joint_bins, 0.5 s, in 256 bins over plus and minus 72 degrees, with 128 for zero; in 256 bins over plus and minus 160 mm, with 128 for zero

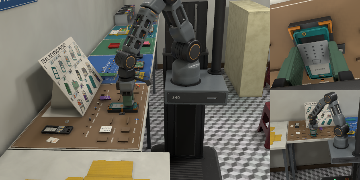R joints 45 19 124 0 36 -137, 320 -258 46, 0 0 -100, 100 4 0, 41. Torso joints 486. Base. Camera 1371 -40 580, -90 -16 -41, -15 99 -6

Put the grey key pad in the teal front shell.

128 129 129 128 126 128 107 128 128 128 128
